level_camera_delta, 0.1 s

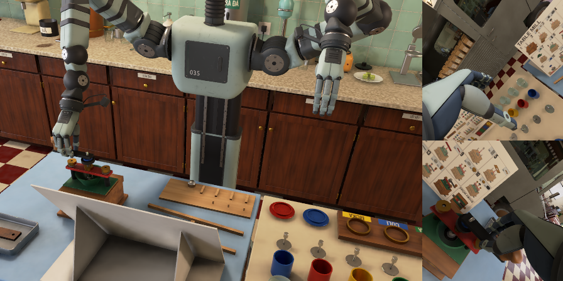R -365 583 895, 3 100 0, -23 1 -97, 15, tips 13 23 106, 18 51 106, 4 51 106, -8 34 56. L 261 331 762, 0 100 0, 25 0 97, 81, tips 13 10 103, 18 -89 104, 3 -89 105, -11 -90 102. Base. Camera 776, 3 51 86, 100 -6 0

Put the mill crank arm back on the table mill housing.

R501500500501500502485t500514496i500494499m500491496r500500500 L500500500500500500500 B500500500
